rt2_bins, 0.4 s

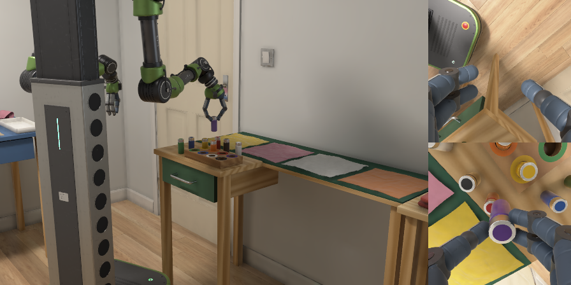R 488 -273 943, 0 0 -100, -57 82 0, 17, tips 0 -17 145, 12 18 147, -12 17 147. L 360 200 953, 0 0 -100, 94 34 0, 45, tips 0 32 146, 12 -30 147, -12 -30 147. Base. Camera -1338 -1252 1337, 86 46 -24, 47 -88 0

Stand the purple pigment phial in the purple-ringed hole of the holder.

0 100 93 128 128 128 128 249 128 127 129 128 128 128 128 128 128 128 128 128 128 128 128 163 128 128 128 128 128 128 128 128 128 128 128 128
